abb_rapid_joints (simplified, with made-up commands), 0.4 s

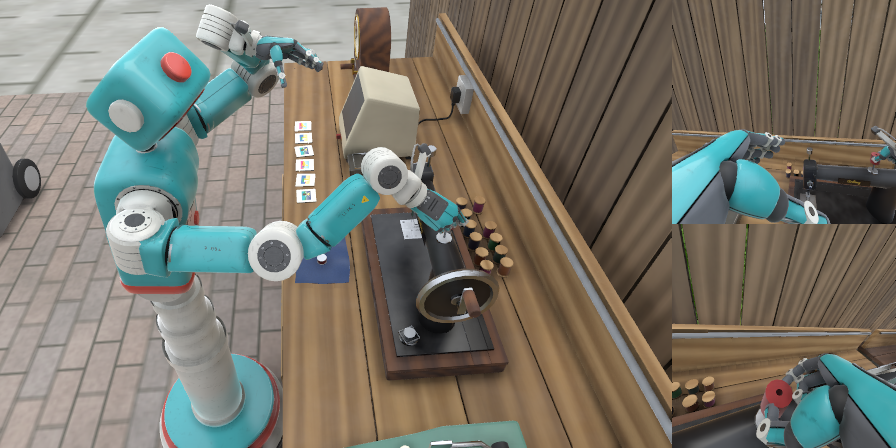R joints 90 12 -33 54 20 -83 75, 553 -129 264, 42 39 -82, 68 -73 0, 10, tips 11 16 72, 11 43 72, 4 29 44, -7 28 39, -14 27 36. L joints 108 40 -31 124 67 -112 111, 318 96 419, 51 -63 -58, -84 -52 -16, 63, tips 10 8 81, 14 -69 82, 3 -70 83, -8 -70 80, -19 -69 68. Torso joints 302. Camera 324 -684 820, 5 71 -71, 100 -7 -1
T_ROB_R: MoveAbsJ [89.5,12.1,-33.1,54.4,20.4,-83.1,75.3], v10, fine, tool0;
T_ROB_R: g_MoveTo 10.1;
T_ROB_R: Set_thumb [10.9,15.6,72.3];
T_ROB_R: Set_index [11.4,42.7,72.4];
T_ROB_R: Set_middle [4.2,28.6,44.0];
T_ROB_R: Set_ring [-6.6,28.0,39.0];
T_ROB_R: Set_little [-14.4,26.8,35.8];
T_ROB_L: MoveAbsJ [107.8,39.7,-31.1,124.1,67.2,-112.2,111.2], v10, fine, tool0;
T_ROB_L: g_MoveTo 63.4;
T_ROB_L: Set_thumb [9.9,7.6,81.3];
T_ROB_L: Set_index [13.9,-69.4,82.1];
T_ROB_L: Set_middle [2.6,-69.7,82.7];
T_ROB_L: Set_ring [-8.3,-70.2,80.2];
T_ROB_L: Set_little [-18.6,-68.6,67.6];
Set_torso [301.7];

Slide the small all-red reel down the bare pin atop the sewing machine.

T_ROB_R: MoveAbsJ [89.0,12.3,-33.1,55.1,20.3,-83.1,75.5], v10, fine, tool0;
T_ROB_R: g_MoveTo 0.0;
T_ROB_R: Set_thumb [11.7,20.0,71.0];
T_ROB_R: Set_index [12.4,38.7,71.4];
T_ROB_R: Set_middle [4.1,28.6,44.7];
T_ROB_R: Set_ring [-6.7,28.1,38.8];
T_ROB_R: Set_little [-14.1,26.9,35.8];
